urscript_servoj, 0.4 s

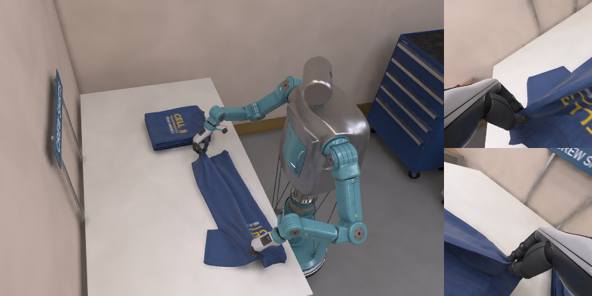R joints 28 29 -17 107 34 -79 21, 521 -222 905, -3 17 -98, 99 13 0, 0, tips 14 34 125, 25 45 124, 4 50 125. L joints -1 40 14 120 42 -76 21, 429 378 905, 2 -17 -99, -99 -14 0, 0, tips 14 -34 125, 19 -49 125, 4 -49 126. Torso joints 331. Base. Camera 825 1092 2258, -21 -68 -70, -96 26 4
servoj([0.4829, 0.5064, -0.2943, 1.8618, 0.5944, -1.3701, 0.3592]) # right
rq_move(255) # right
set_thumb([0.014, 0.034, 0.125]) # right
set_index([0.025, 0.045, 0.124]) # right
set_middle([0.004, 0.050, 0.125]) # right
servoj([-0.0187, 0.6926, 0.2375, 2.0938, 0.7257, -1.3279, 0.3665]) # left
rq_move(255) # left
set_thumb([0.014, -0.034, 0.125]) # left
set_index([0.019, -0.049, 0.125]) # left
set_middle([0.004, -0.049, 0.126]) # left
set_torso([0.331])
set_base([0.000, 0.000, 0.0000])

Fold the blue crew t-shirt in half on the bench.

servoj([0.4340, 0.5489, -0.2163, 1.9870, 0.6823, -1.4385, 0.4097]) # right
set_thumb([0.017, 0.058, 0.117]) # right
set_index([0.020, 0.036, 0.120]) # right
set_middle([0.005, 0.044, 0.122]) # right
servoj([-0.0936, 0.7025, 0.3654, 2.1722, 0.8493, -1.3603, 0.3652]) # left
set_thumb([0.018, -0.058, 0.117]) # left
set_index([0.020, -0.035, 0.119]) # left
set_middle([0.004, -0.042, 0.122]) # left
